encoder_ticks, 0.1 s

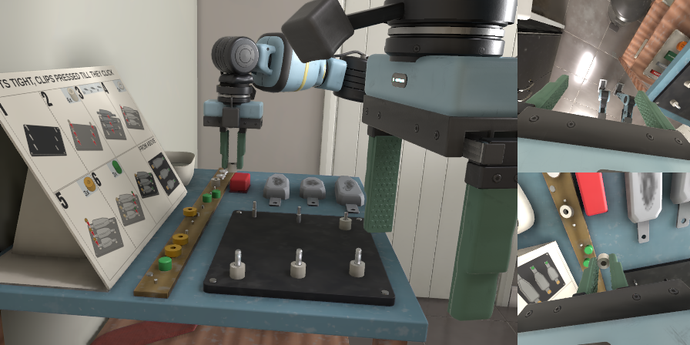R joints 138 63 -94 89 95 -98 -51, 545 -435 85, 0 0 -100, -97 24 -1, 19. L joints 146 43 -85 103 109 -104 63, 492 207 182, 0 0 -100, 0 -100 0, 110. Torso joints 275. Base. Camera 640 464 303, -16 -95 -25, -99 15 3
3621,2770,981,3056,3132,935,1470,19,3705,2536,1076,3216,3290,860,2764,110,275,0,0,2048

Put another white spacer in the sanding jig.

3618,2786,998,3172,3150,929,1573,0,3705,2536,1076,3216,3290,861,2764,110,275,0,0,2048
